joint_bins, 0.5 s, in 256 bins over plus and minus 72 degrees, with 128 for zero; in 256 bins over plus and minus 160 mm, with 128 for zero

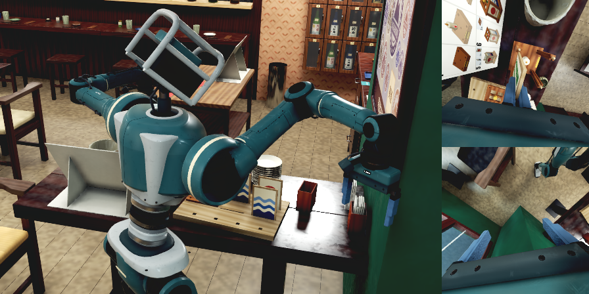R joints 116 -3 78 106 61 94 73, 257 -524 1202, 0 0 -100, 0 100 0, 110. L joints 70 100 -69 92 93 -91 -59, 317 596 1058, 1 0 -100, 79 62 1, 3. Torso joints 463. Base. Camera -639 -1062 1800, 58 70 -41, 78 -63 3

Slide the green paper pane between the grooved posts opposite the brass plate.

128 128 128 128 128 128 128 255 127 128 126 128 128 131 128 0 128 128 128 128
